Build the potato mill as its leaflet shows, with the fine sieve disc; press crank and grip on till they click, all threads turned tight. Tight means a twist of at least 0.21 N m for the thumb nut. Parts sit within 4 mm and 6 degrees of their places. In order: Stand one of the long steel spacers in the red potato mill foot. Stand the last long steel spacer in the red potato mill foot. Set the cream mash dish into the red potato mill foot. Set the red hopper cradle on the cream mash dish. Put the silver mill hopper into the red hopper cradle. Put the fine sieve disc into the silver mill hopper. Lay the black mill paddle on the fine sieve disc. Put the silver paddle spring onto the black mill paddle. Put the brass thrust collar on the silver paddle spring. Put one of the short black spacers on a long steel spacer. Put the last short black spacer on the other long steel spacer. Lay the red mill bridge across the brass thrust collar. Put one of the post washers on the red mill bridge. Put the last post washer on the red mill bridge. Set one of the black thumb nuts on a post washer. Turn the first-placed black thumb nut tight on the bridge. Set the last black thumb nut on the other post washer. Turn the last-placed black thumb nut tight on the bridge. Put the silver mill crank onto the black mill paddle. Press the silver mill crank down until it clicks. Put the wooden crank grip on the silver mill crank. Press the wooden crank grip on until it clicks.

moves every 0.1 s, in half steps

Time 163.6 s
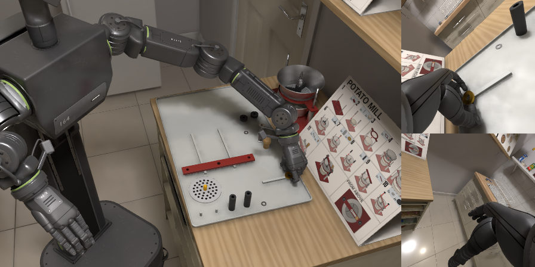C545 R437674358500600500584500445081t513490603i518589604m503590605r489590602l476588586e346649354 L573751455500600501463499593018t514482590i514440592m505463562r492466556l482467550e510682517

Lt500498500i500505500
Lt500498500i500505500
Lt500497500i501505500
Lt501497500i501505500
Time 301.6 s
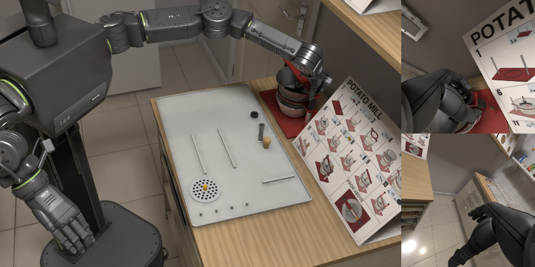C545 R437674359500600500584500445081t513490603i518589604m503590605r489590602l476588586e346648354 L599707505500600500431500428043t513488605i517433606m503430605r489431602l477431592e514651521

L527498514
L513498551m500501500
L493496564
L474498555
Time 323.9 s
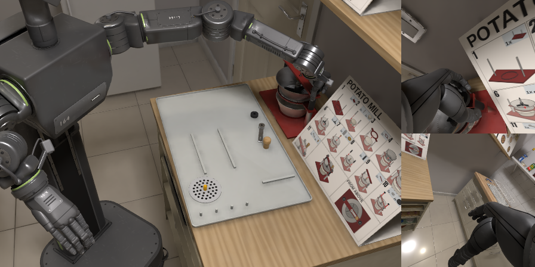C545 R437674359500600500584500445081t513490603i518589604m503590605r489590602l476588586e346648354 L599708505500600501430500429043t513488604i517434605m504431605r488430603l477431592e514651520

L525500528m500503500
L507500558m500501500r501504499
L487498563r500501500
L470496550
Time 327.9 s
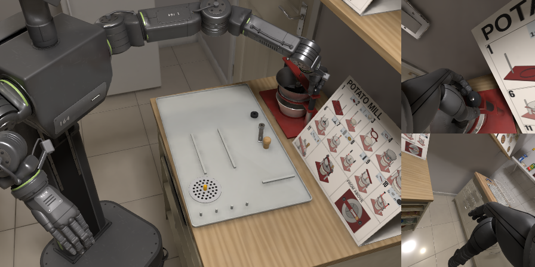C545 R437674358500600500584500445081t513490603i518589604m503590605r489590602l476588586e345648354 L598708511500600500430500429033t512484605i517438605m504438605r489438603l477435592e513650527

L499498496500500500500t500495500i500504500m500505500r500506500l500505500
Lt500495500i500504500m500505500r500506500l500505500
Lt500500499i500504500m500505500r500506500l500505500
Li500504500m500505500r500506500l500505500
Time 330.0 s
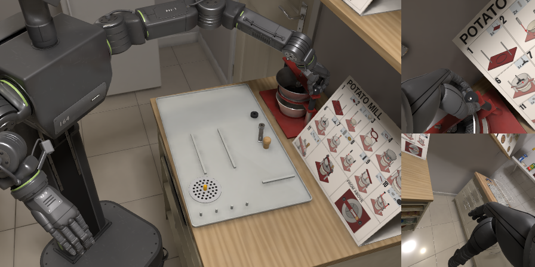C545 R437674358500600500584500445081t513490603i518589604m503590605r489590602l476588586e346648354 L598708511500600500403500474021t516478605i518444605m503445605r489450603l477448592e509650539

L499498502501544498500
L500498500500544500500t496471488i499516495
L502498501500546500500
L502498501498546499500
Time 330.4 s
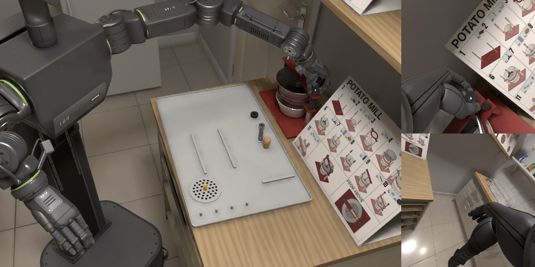C545 R437674358500600500584500445081t513490603i518589604m503590605r489590602l476588586e346648354 L598708511500600500400500501021t516478605i518444606m504445605r489450603l477448592e508650543

L500498500499544498500t495471488
L500498500499536498500
L500496500501526498500
L500496500500520500500
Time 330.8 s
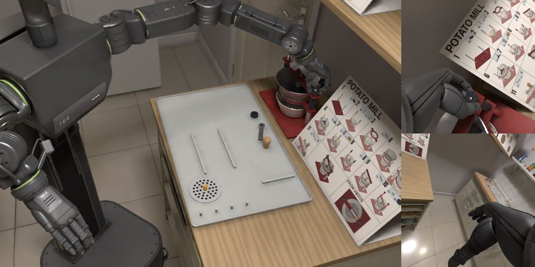C545 R437674358500600500584500445081t513490603i518589604m503590605r489590602l476588586e346648354 L598708511500600500402500521021t516478605i518444606m504445605r489450603l477448592e507652545

L501498498500518500500t493470488
L501498498500516500500
L500498500500516500500
L501498498498516499500
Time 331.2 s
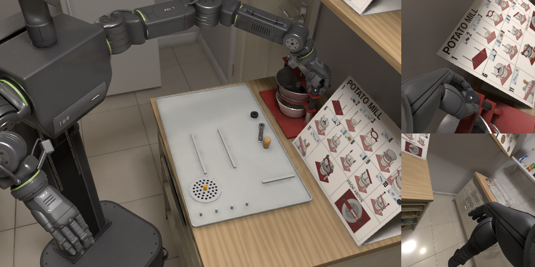C545 R437674358500600500584500445081t513490603i518589604m503590605r489590602l476588586e346648354 L598708511500600500405500530020t510478604i518444606m504446605r489450603l477448592e507653544

L501498498498518499500
L499496496498518499500
L499496496500516500500t501471488i499516494m500507497
L499498496500516500500
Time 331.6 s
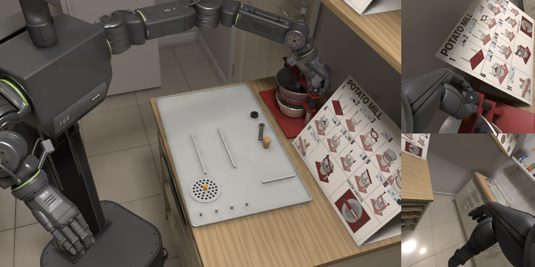C545 R437674358500600500584500445081t513490603i518589604m503590605r489590602l476588586e346648354 L598708511500600500408500539020t510478604i518444606m504447605r489450603l477448592e507654544

L499498496500518500500
L497498495500528500500
L497496495501538498500
L497496495501544498500
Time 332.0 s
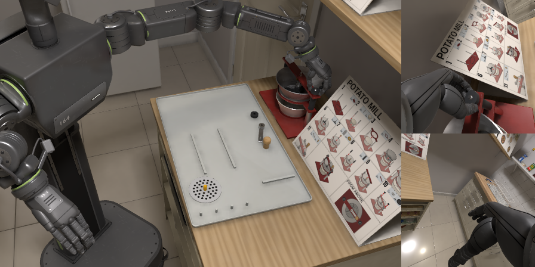C545 R437674359500600500584500445081t513490603i518589604m503590605r489590602l476588586e346648354 L598708511500600500416500554020t512477604i518443606m503447605r489450603l477448592e508655543

L498496493498544499500
L498498493498532499500
hold
Li499518493m501505498
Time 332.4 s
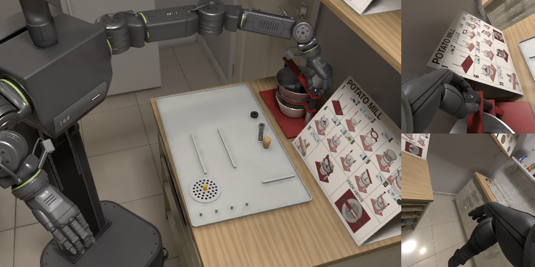C545 R437674359500600500584500445081t513490603i518589604m503590605r489590602l476588586e346648354 L598708511500600500425500567020t514478605i518443606m503448604r489450603l477448592e509657539

hold
L496498499500500500500
hold
hold
hold
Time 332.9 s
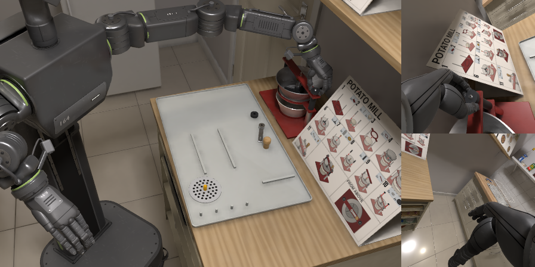C545 R437674358500600500583500445081t513490603i518589604m503590605r489590602l476588586e346648354 L598708511500600500425500566020t514477604i517443605m503447605r489450603l477448592e509657539

Lt496472489
Lt496480493i500513496m500504499
L497496495t499494498i500504499m500501499
Lt500501500i500499500m500499500r500499500l500499500
L499496498t500501500i500499500m500499500r500498500l500498500
L497492497t499501500i500498500m500498500r500497500l500497500
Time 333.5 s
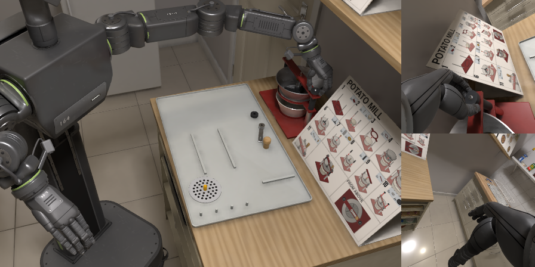C545 R437674358500600500584500445081t513490603i518589604m503590605r489590602l476588586e346648354 L598708511500600500425500566024t515480605i516442605m503446605r489449603l477448592e509657539

L492476500t499501500i500497500m500497500r500497500l500497500
L479460500500502500500t499505500i500494500m501492500r500492500l500492500
L448458502500508500500t499510499i501491500m501487500r500485500l500488500
L416472504500516500500t499508500i501494500m500490500l500488500
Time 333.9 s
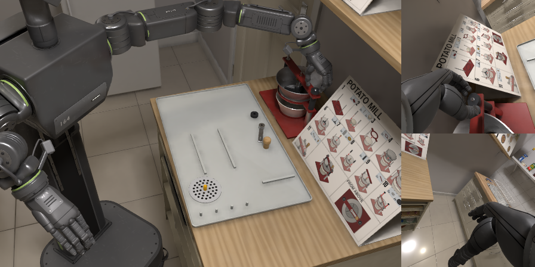C545 R437674358500600500584500445081t513490603i518589604m503590605r489590602l476588586e345648354 L595703511500600500427500568035t514485605i516436605m504438605r489441603l477439592e507655544

L388494508500524500500t499504500i501498500m500495500l500492500
L376514511500530500500t499500500
L375532517499534502500
L382548521499536502500
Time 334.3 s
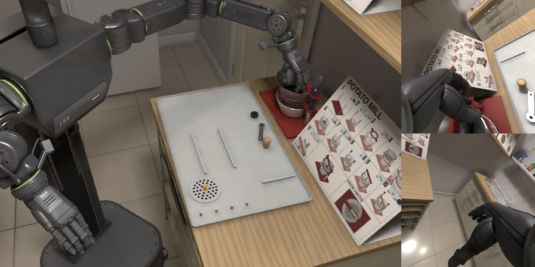C545 R437674358500600500584500445081t513490603i518589604m503590605r489590602l476588586e346648354 L575704513501600501439500579043t513489604i517433605m504433605r489433603l476432592e494655563

L393564528498538501500
L403576535499538502500
L422590543499536502500
L440602546499534502500
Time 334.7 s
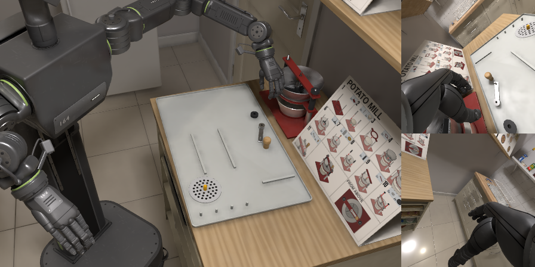C545 R437674358500600500584500445081t513490603i518589604m503590605r489590602l476588586e346648354 L557717519501600500459500591043t513488604i517433605m504433605r489433603l476432592e485656571

L464606546499530502500
L481604540500526500500
L494586528500516500500
L498562516500508500500
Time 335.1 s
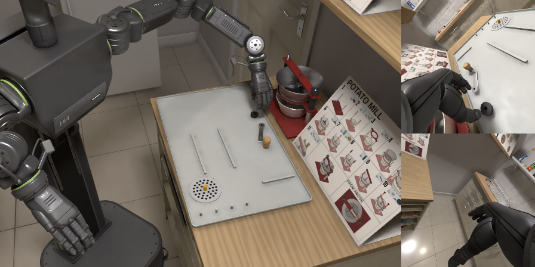C545 R437674358500600500584500445081t513490603i518589604m503590605r489590602l476588586e346648354 L553736526500600499474501597042t512488604i517433605m504433605r489433603l476432592e487658570

L498532508
L497512503
hold
hold
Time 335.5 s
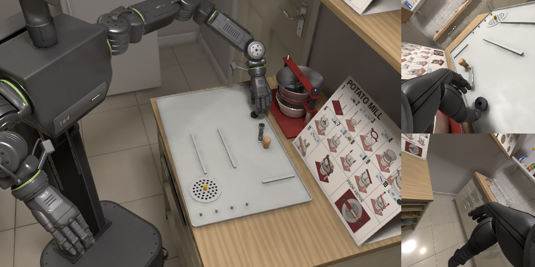C545 R437674358500600500584500445081t513490603i518589604m503590605r489590602l476588586e346648354 L553740527500600499475501597042t512488604i517433605m504433605r489433603l476432592e488660568

hold
L498510499t500498500i500501500r500501500
L498522499t500499500m500501500
L498534499
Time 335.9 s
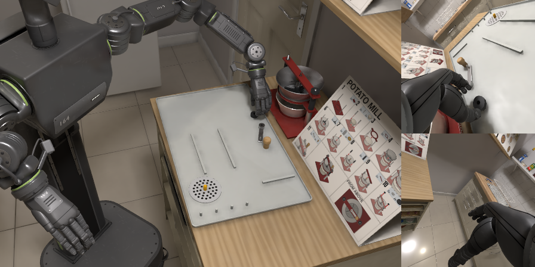C545 R437674358500600500584500445081t513490603i518589604m503590605r489590602l476588586e346648354 L553743527500600500475500597041t513487604i517434605m504434605r489433603l476432592e489660568

L498536499
L498530501
L496522501
L498512501
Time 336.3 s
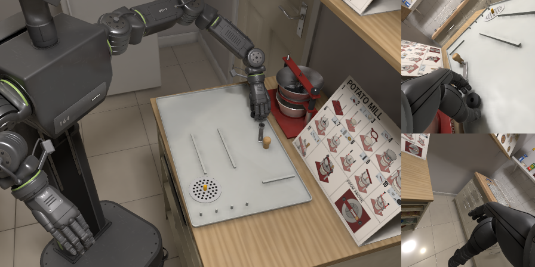C545 R437674358500600500584500445081t513490603i518589604m503590605r489590602l476588586e346648354 L553748527500600500475500597041t513487604i517434605m504434605r489433603l476432592e491662566

hold
hold
hold
L498500499502500499500t500495500i500505500m500505500r500506500l500504500
hold
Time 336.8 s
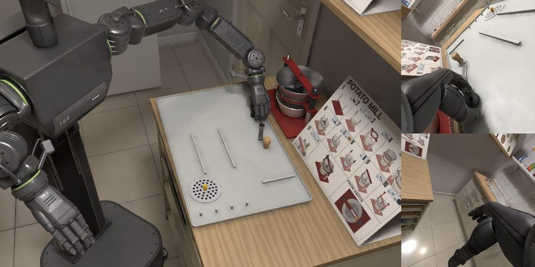C545 R437674358500600500584500445081t513490603i518589604m503590605r489590602l476588586e346648354 L553749527500600500475500597036t513485604i517437605m504436605r489436603l476434592e491662565

L496500499i500505500m500505500r500506499
L498498499500500500500t500496500i500505500m500505500r500506499l500504500
L498498501t500496500i500505500m500505500r500506500
Li500505500m500505500l501504500
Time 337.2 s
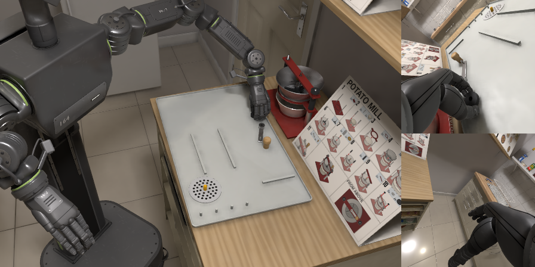C545 R437674358500600500584500445081t513490603i518589604m503590605r489590602l476588586e346648354 L553749527500600501475500597026t513481604i517442606m504443605r489444602l476438592e491662565

Lt500501500i500501500m500505500r500505500l501505500
Lm500505500r500506500
Lt500497500i500502500m499500500r500504500l500506500
Lt501490498i500505499m500500499l500506500
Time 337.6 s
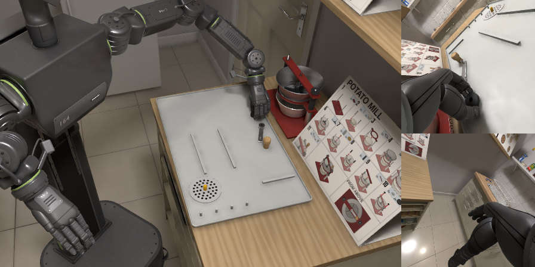C545 R437674358500600500584500445081t513490603i518589604m503590605r489590602l476588586e346648354 L553749527500600501475500597026t513483605i517443606m503446606r489449602l477443592e491662565

Lt501488498i500506499
Lt500492498i500505498
Lt500492498i500506498m500503499
L498496499t500491498i500507498
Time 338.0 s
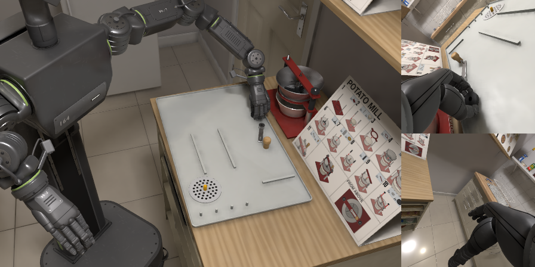C545 R437674358500600500584500445081t513490603i518589604m503590605r489590602l476588586e346648354 L553749527500600501475500597023t512480604i518444605m503444605r489449602l477448592e491662565

L498478499
L496454501500498500500t501490498
L493426504500486500500
L488406507500472500500
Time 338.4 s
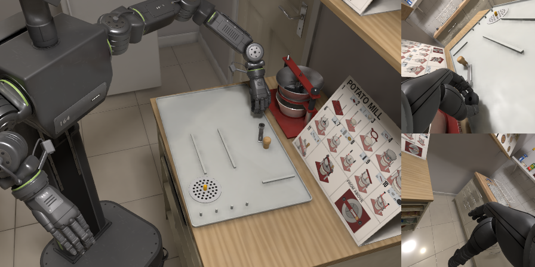C545 R437674358500600500584500445081t513490603i518589604m503590605r489590602l476588586e346648354 L553740528500600501470499595023t512480604i518444605m503444605r489449602l477448592e488660568

L489400511500462500500t502489498m500504499
L489404516498458499500t502487497i499508498
L492412521498456499500t502486497i499509498
L496420524498454499500m500505499
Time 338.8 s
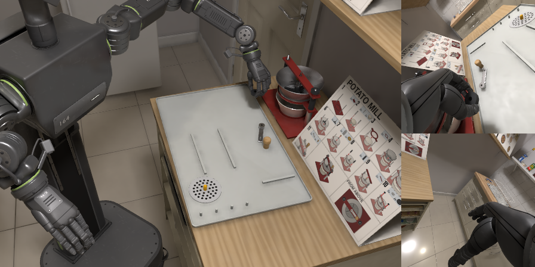C545 R437674358500600500584500445081t513490603i518589604m503590605r489590602l476588586e346648354 L551723531501600501446500584023t513479604i518444605m503444605r489449602l477448592e477654576

L503426528500454500500t501485496i499510497r500501500l500501500
L508432531500454500500m501506498
L514436533500454500500
L519440536498454499500e483494508
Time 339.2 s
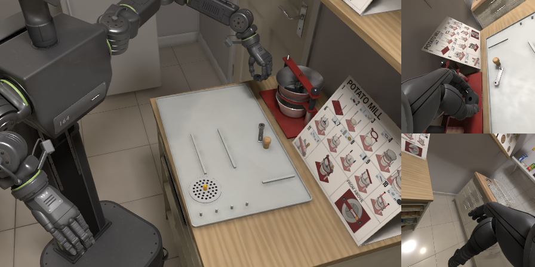C545 R437674358500600500584500445081t513490603i518589604m503590605r489590602l476588586e346648354 L553711536500600501424500565022t513479604i517444605m504445605r489450602l477448592e470651580

L525446538498456499500
L532450542498456499500
L538456544500454500500
L542460543500454500500
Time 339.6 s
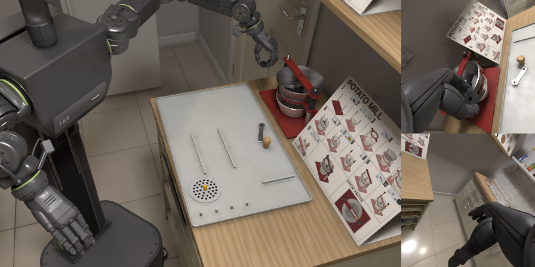C545 R437674358500600500584500445081t513490603i518589604m503590605r489590602l476588586e346648354 L560702544500600500409500542022t513479604i517444605m504445605r489450602l477449592e469650580

L548464544500454500500
L552470545500456500500
L557476547501456498500
L565482549502456499500
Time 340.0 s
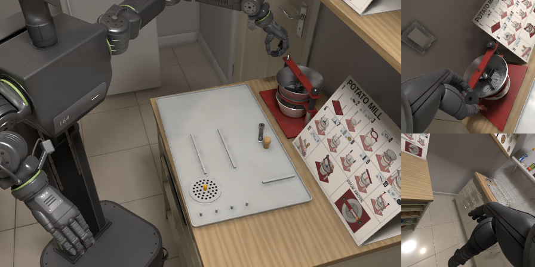C545 R437674358500600500584500445081t513490603i518589604m503590605r489590602l476588586e346648354 L570697552500600500401500515022t513479604i517444605m504445605r489450602l477449592e474651578

L571494551502456499500
L573506549501460498500
L560522539501472498500
L538530527502484499500
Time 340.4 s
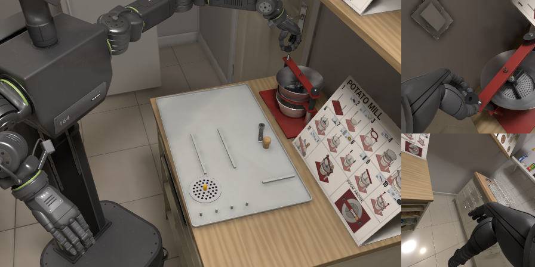C545 R437674358500600500584500445081t513490603i518589604m503590605r489590602l476588586e346648354 L583699560500600500400500492022t513479604i517444605m504445605r489450602l477449592e484654572

L517524513
hold
hold
L496498499500500500500
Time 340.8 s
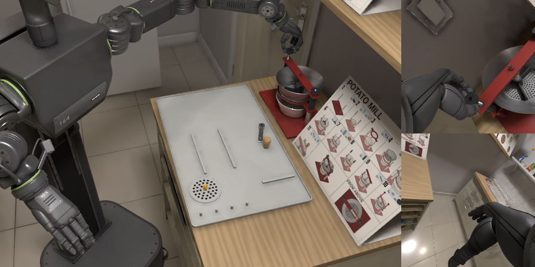C545 R437674358500600500584500445081t513490603i518589604m503590605r489590602l476588586e346648354 L584701561500600501400500491022t513479604i517444605m504445605r489450602l477449592e486655570

hold
L498500499
L498502499
L496504499
L496506499
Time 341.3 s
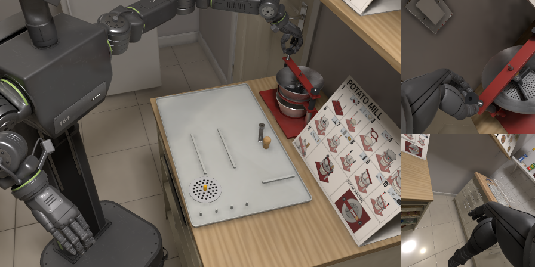C545 R437674358500600500584500445081t513490603i518589604m503590605r489590602l476588586e346648354 L584702561500600501400500491022t513479604i517444605m504445605r489450602l477449592e486655570

L496508499
L498510499
L498512499498500499500
L498512499
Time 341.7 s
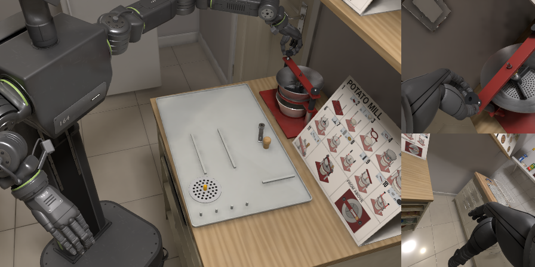C545 R437674358500600500584500445081t513490603i518589604m503590605r489590602l476588586e346648354 L584704561500600500400500491022t513479604i517444605m504445605r489450602l477449592e487655570

L498510499
L498510499
L498508499
L498506499
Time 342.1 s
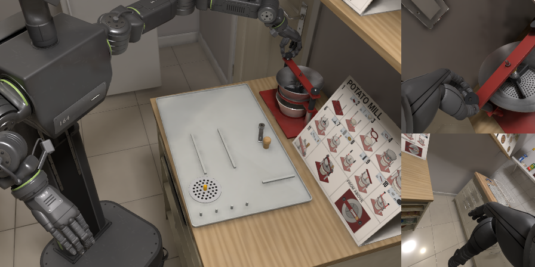C545 R437674358500600500584500445081t513490603i518589604m503590605r489590602l476588586e346648354 L584706561500600500400500491022t513480604i517445605m504445605r489450602l477449592e487655570

Lt500485496i500508498
hold
hold
L498500499
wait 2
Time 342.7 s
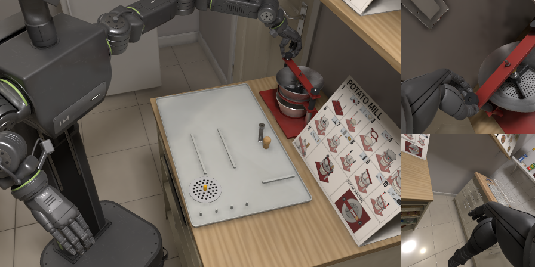C545 R437674358500600500584500445081t513490603i518589604m503590605r489590602l476588586e346648354 L584706561500600500400500491024t512481604i518444605m504444605r489450602l477449592e487656570

hold
Lt500491498i500505499m500503499
Lt500498500i500501500m500501500
Lt500501500i500499500m500499500r500499500l500499500
Lt500501500i500498500m500498500r500498500l500498500
Lt500502500i500498500m500498500r500497500l500497500
L498498501t500502500i500497500m500497500r500497500l500497500
Lt500507500i500493500m500492500r500490500l500491500
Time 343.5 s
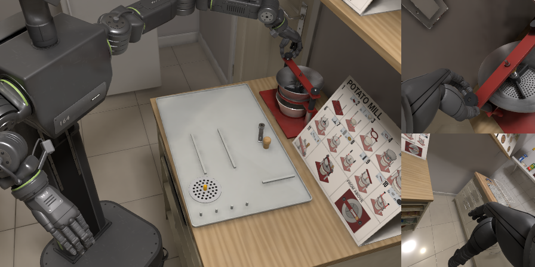C545 R437674358500600500583500445081t513490603i518589604m503590605r489590602l476588586e346648354 L584706561500600500400500491029t512483605i518441605m504441605r489447602l477445592e487656570

Li500492500m500491500r500486500l500488500
Lt501504500r500489500l500488500
Lr500493500
hold
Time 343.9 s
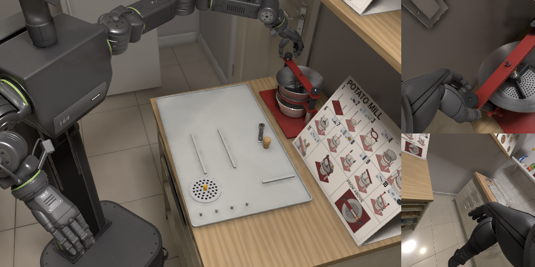C545 R437674358500600500584500445081t513490603i518589604m503590605r489590602l476588586e346648354 L584706561500600500400500491042t513488605i518434605m503433605r489434602l477432592e487656570

Li500499500
L493498494500496500500
L480498482500490500500
L474500466500482500500
L483498450500480500500
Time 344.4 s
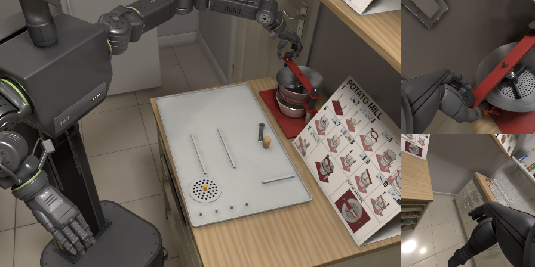C545 R437674358500600500584500445081t513490603i518589604m503590605r489590602l476588586e346648354 L582706558500600500401500485043t513488605i518434605m503432605r489433602l477432592e485655571

L504498455500478500500
L530498490500478500500m500504499
L540498528500478500500m500502500r501506499
L529498552500478500500r501503499
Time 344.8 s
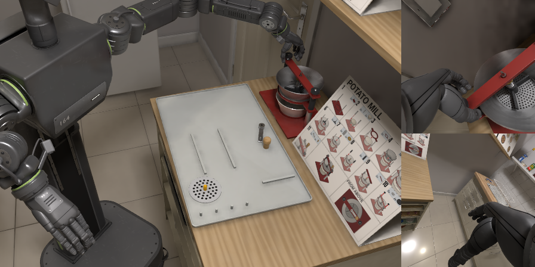C545 R437674358500600500584500445081t513490603i518589604m503590605r489590602l476588586e346648354 L586706556500600500404500472042t513488605i518433605m503433605r489433602l477432592e490657567

L507498558500478500500r501500500
L485498554501478498500r500499500
L469498537502478499500
L453500506502478501500t495496500
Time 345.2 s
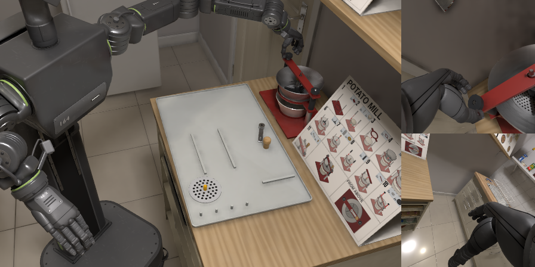C545 R437674358500600500583500445081t513490603i518589604m503590605r489590602l476588586e345648354 L585706564500600500409500459045t515491605i518433605m503434605r490433602l477432592e489657568

L456500473500478500500
L482500452500478500500t499499500
L514498444500478500500
L532498436500478500500t501500500
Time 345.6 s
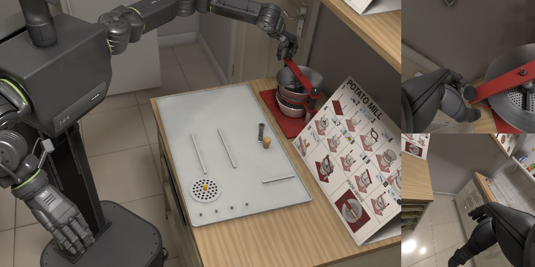C545 R437674359500600500584500445081t513490603i518589604m503590605r489590602l476588586e346648354 L581707559500600500416500446044t512488605i518430605m503432606r489433602l477432592e489656568

L536498452500480500500i500504500
L534498499500480500500
L523498544500478500500r501504500
L501498563500478500500
